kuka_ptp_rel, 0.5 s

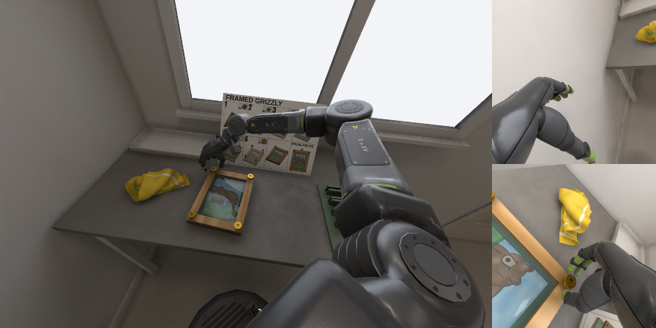R joints 100 54 -111 89 -65 40 144, 541 -236 51, 0 0 -100, 54 84 0, 31, tips 15 24 124, 24 69 125, 6 70 126, -10 41 60, -22 40 54. L joints 59 119 -19 124 113 -74 22, 298 407 348, 0 0 -100, -100 0 0, 96, tips 15 12 123, 21 -106 124, 4 -106 125, -13 -107 122, -28 -104 102. Torso joints 231. Base. Head -36 41. Camera 108 -49 541, 55 -45 -71, -59 -81 6

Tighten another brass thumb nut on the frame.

R: PTP_REL {A1 -7.49, A2 -7.95, A3 10.58, A4 -18.24, A5 14.13, A6 25.23, A7 -41.95}
R: GRIP(31.5)
R: SET_middle({middle_x 0.0, middle_y -0.9, middle_z -1.0})
R: SET_ring({ring_x 0.1, ring_y -2.1, ring_z 3.3})
R: SET_little({little_x 0.6, little_y -1.6, little_z 2.5})
